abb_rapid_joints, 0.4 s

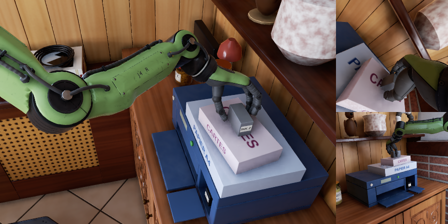R joints 11 46 76 -64 39, 483 -620 263, -11 -38 -92, 72 -67 19, 51, tips 15 14 124, 21 79 125, 4 80 125, -13 80 122. Torso joints 944. Camera -90 -767 772, 63 38 -67, 52 -85 1
MoveAbsJ [11.0,46.4,76.0,-63.6,38.7], vmax, fine, tool0;
g_MoveTo 50.8;
Set_thumb [14.8,13.7,124.4];
Set_index [21.1,79.2,125.3];
Set_middle [4.3,79.9,125.5];
Set_ring [-12.7,79.8,121.9];
Set_torso [944.5];

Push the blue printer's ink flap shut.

MoveAbsJ [-2.0,55.2,90.7,-60.3,52.5], vmax, fine, tool0;
g_MoveTo 60.1;
Set_thumb [14.8,9.0,124.4];
Set_index [21.1,83.8,125.3];
Set_middle [4.3,84.5,125.5];
Set_ring [-12.7,85.3,121.9];
